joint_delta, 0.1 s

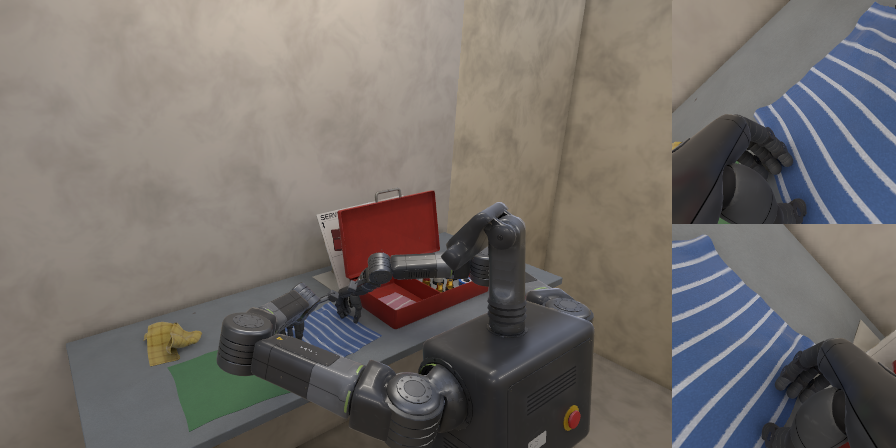R joints 97 26 -93 79 64 -59 48, 645 -79 16, -1 0 -100, 97 24 -1, 34, tips 15 22 124, 21 71 125, 4 71 125, -13 72 122, -28 74 109. L joints 107 34 -108 91 63 -57 67, 621 138 16, 0 0 -100, -100 5 0, 34, tips 15 -22 125, 21 -71 125, 4 -71 125, -13 -72 121, -28 -73 109. Torso joints 206. Base. Camera -382 650 782, 78 -52 -34, -56 -83 -1

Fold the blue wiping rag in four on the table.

R497499499499497502501500t500500500i500500500m500500500r499499501l500500500 L496500499499496503502501t500500500i500499500m500499500r500500501l500500500 B500500500
